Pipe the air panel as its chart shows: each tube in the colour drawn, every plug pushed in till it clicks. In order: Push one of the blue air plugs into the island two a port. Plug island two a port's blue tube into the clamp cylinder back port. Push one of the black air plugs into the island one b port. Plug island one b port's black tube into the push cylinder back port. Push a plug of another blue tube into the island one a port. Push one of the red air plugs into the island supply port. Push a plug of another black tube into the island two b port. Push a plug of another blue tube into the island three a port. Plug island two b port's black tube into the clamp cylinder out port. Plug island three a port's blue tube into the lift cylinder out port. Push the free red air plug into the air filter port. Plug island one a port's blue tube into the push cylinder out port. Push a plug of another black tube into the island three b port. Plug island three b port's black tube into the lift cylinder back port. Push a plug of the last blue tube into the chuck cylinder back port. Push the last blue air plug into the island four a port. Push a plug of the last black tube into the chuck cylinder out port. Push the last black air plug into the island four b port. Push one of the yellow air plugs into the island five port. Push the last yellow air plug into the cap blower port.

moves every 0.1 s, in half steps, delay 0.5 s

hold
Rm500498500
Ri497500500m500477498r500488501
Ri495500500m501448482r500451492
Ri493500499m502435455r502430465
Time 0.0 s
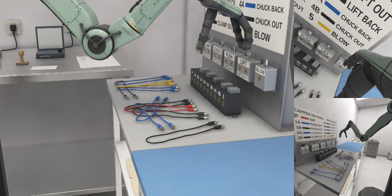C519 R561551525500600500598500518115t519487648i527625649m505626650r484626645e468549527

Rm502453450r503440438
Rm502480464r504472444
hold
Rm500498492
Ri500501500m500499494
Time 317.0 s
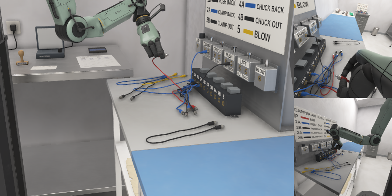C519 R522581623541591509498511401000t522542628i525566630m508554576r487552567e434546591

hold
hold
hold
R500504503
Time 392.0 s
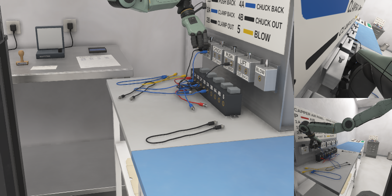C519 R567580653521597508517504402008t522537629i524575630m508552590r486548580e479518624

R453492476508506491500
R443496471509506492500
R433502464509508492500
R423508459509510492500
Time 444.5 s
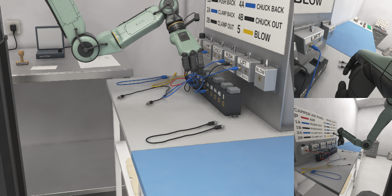C519 R548586563520598509525504403010t522536629i523577630m508552589r487548580e446562574

R521542447496494498500
R521536475
R515520493
R506506498
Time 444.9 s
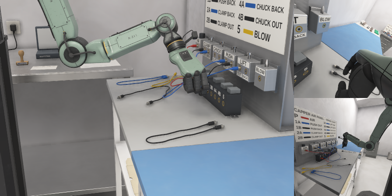C519 R546599539516598509539502408010t522536629i523577630m508552589r487548580e438564567

hold
R500500500500500500500
R501502502i500499500
R512512508502500499500t500501499i500498499
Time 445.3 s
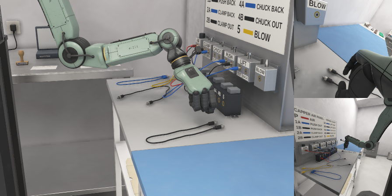C519 R550608527515598508544500410010t522536629i523577630m508552589r487548580e440564563

R524524514502500496500t501500500i500499500
R528532516502500496500t500502499i500498499
R525534516502500496500t501506498i501494498m500500497r500500497
R516530510t499500500i500499500m500500501r500501500
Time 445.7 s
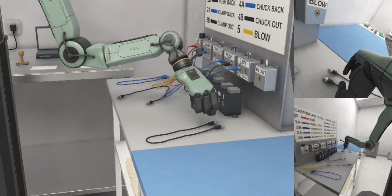C519 R551609526516598507543500410010t522536629i523577630m508552589r487548580e441564563

R504526505t500498501i500502501m500500501r500500501
R495516507
R492508512
R490504516
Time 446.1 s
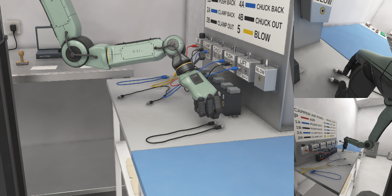C519 R555614529517598509544500410009t523536628i524576630m508552589r487548580e443563563

R488504517
R492508512
R495512504
hold
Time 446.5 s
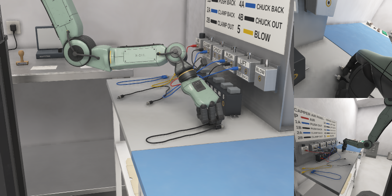C519 R557620531519598509543500410008t522537628i524576630m508552589r487548580e444562564

R500504500
hold
hold
R500500500
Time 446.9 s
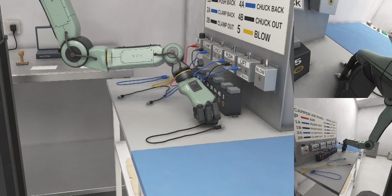C519 R555621534519598509543500410009t522536628i524576630m508552589r487548580e441563565

hold
hold
hold
Rt499500501
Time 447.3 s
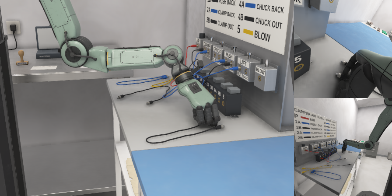C519 R555622534519598509543500410009t522537628i524576630m508552589r487548580e441563565

R500502500
R500504500
Rt500504500i500496500
hold
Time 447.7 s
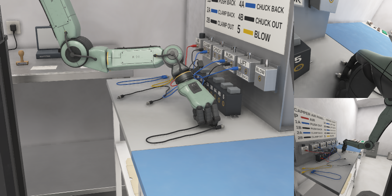C519 R555622534519598509543500410009t523537628i524576630m508552589r487548580e441563565

Ri500495500
Ri500496500
Ri501496500
R500504500t500502500i501496500
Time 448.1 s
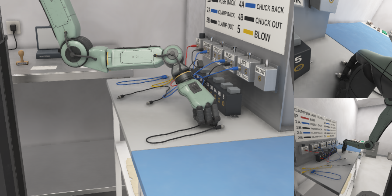C519 R555622534519598509543500410008t522537629i524576630m508552589r487548580e441563565

Rt500499500i500501500
Rt500500499i500499499m500500499r500500499
R500506500t500503499i500497498m500500497r500500497
Rt501505498i501494497m500500496r500500496
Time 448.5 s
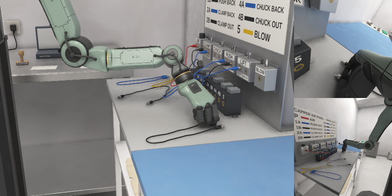C519 R555622534519598509543500410002t522541628i524571630m508552589r487548580e441563565

Ri501495498m500500496
Ri501495499m500500496r500500496
Rt500505499m500500496
Rm500500496r500500497
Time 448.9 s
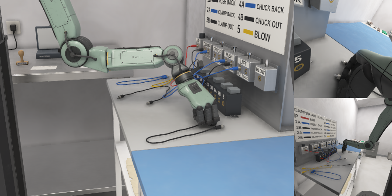C519 R555622534519598509543500410001t522541627i525570630m508552589r487548579e442563565

Rt500506499i500495498m500500496r500501497
hold
R500500500t501506498i501494497m500500496r500501497
R500486510504502502500t501512495i502488494m500501498r500501498
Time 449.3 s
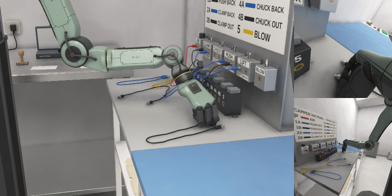C519 R555622534519598509543500410000t523542627i525568629m508553584r487548575e442563565

R499464524509506505500t503519490i504483489r500501498
R494454543516512507500m500501499r500502498
R487456564524520511500t502517491i503484491
R486468581531524513500t503519489i504482489
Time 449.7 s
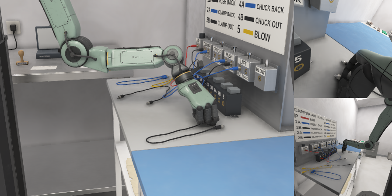C519 R555622534519598509543500410000t522542628i525568630m508553579r487549571e442563565

R487478590536524512500t503521488i504481488m500500499
R489490591536522510500
R493496593533522506500
R500504590525518506500
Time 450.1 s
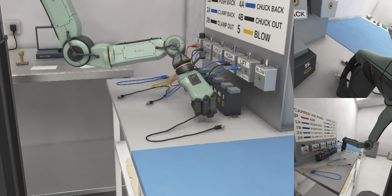C519 R553615541516597517537510407000t523543628i525567630m508554577r486551568e443563566

R508508583518512503500
R516510571513506503500
R522510556507502502500
R524508540
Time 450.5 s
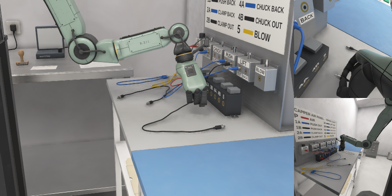C519 R550611562514591538518536408000t523543628i525567630m508554576r486552568e447561568

R521506526502500499500t503518490i504483490r500500499
R514504514t502515492i503486492m500501499
Rt501512494i502488494r500501498
Rt501510496i502490496r500501499
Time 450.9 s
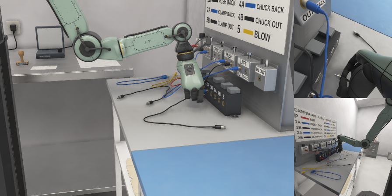C519 R552612579515587547509547412000t523543628i525567630m508554576r486552568e451560572

Ri502490495
Rr500500501
R503500500501502504500
R506500501500504510500
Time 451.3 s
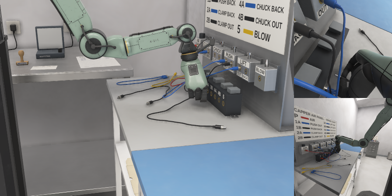C519 R556614584516586548509547412000t522543628i525567630m508554575r486552567e455558574

R506500501500504513500
R506500501500504513500
hold
R503498500500500503500
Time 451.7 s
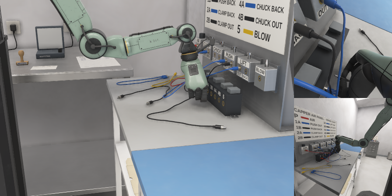C519 R556614584515586548509548412000t522543628i525567631m508555575r486552567e455558574

R500500500
hold
hold
R500500500
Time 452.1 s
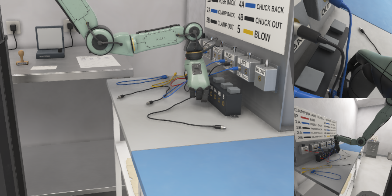C519 R557614584510587548502548412000t522543628i525567631m508555575r486552567e461555574

R500498500
R503496500500502503500
R506494501499502506500
R508494504
R510496502500500503500
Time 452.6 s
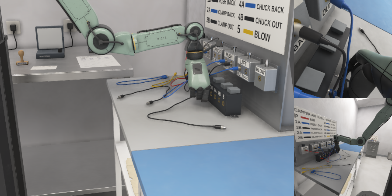C519 R557614584509587548502548412000t522543628i525567631m508555575r486552567e462554575

R508498501
R508498501t502511495i502489494m500499501r500499500
R510498502t503514493i503486492
Rt503516492i503484491
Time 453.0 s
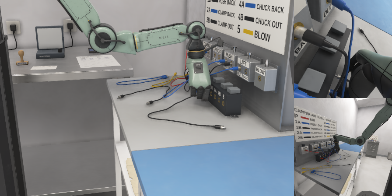C519 R558613584507587548500548412000t522543628i525567631m508555575r486552567e464553575

Rt504518490i504482489
Rt504520489i504480488
Rt504522487i503478486
Ri505478486
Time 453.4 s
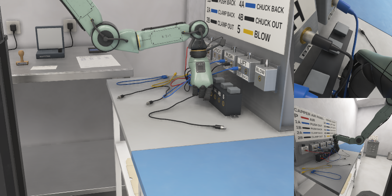C519 R560613585506588548500548412000t521543628i525567631m508554575r486552567e466552575

R506498501
hold
R508498501
R513498503
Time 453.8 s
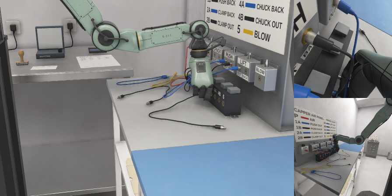C519 R560613585507588548500548412000t521544628i525567631m508554576r486552567e466551575

R515498503
R518498503
R521496504
R522496505
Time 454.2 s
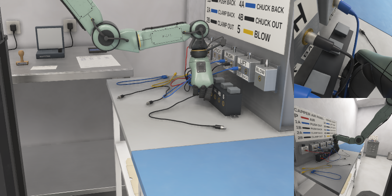C519 R560612585506588548500548412000t521544628i525567631m508554576r486552567e467551575

R526496507
R529496507
R526496507
R522496505
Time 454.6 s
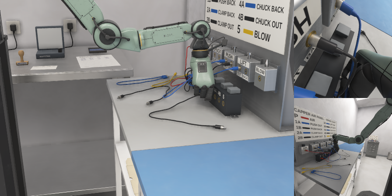C519 R561613585506588548500548412000t519544628i524567631m508554576r486552567e468550575

hold
hold
R511496504
R504496502
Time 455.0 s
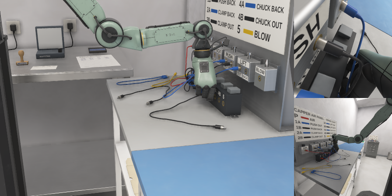C519 R563613585506588548499548412000t516545628i524567631m508554576r486552567e470549575

R503496503t508515492i503484490m500500503r500499503
Rt506503498i501498497m500499507r500499506
Rt505493501i499507499m500497510r500497511
Rt504492501i498509500m500498509r500498509
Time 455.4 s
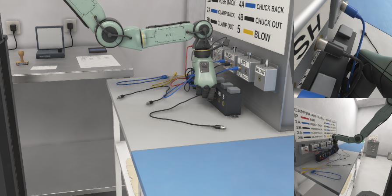C519 R563613585507588548499548412000t516545628i524567631m508554576r486552567e470549576

Rt505491501i498508500m500500507r500499506
Rt505493501i499504500
Rt505495501i499500500r500500501
hold
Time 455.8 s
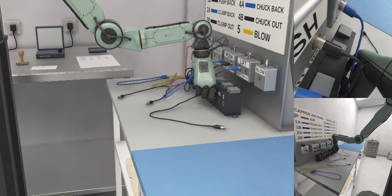C519 R562612585507587548500548412000t518544628i526569631m508553581r487550571e469550575

Rt504497501
Rt504498501i500499500
hold
Rt504499501
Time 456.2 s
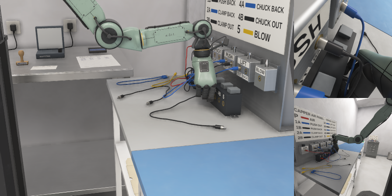C519 R563612585507588548500548412009t521537628i523577630m508552589r487549579e469549575

R503496500t504498500i500501500
R497484497t503498500
R487470490498502501500
R467468472494504499500
R452474454492504499500t500499500
R446482433485506497500t499500500
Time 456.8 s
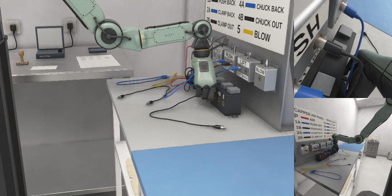C519 R563612585507587548501548412009t523535629i524576631m508552589r487548580e469550575

R451488416479510496500t498501500
R460494406475512494500t497502500
R471498400471514495500
R482500399471514495500
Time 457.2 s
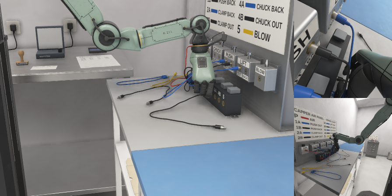C519 R559607582508588546500546411011t525534629i524577631m508552589r487548580e465552575

R495500401471512495500
R508502401473512496500
R519504405476512496500
R524508412478512498500
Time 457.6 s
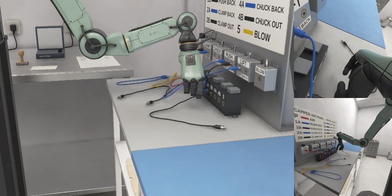C519 R550604564514594532495533406011t523535629i523577631m508552589r487548580e455558571

R525512423480510498500
R523516446486508498500
R518518468492504499500
R510512484
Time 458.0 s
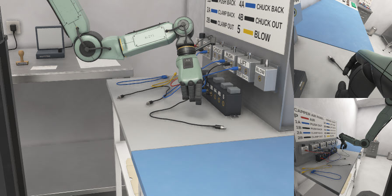C519 R549604542519597511487514402010t522536629i523577631m508552589r487548580e453559568

hold
hold
R500500500499500498500
hold
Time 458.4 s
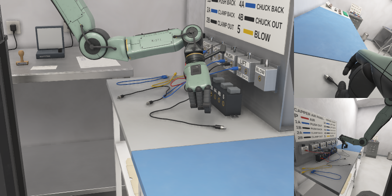C519 R554607525521598497480502402010t522536629i523577631m508552589r487548580e458556565

R501502502
R508512501500502500500
R519524498502504499500
R525534496502504499500
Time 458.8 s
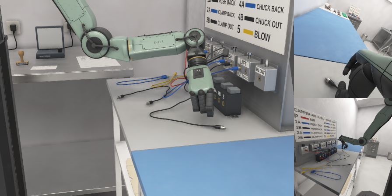C519 R555609523521598496479500402010t522536629i523577631m508552589r487548580e460555564

R526538497
R519534498502502499500
R510530500
R504524499
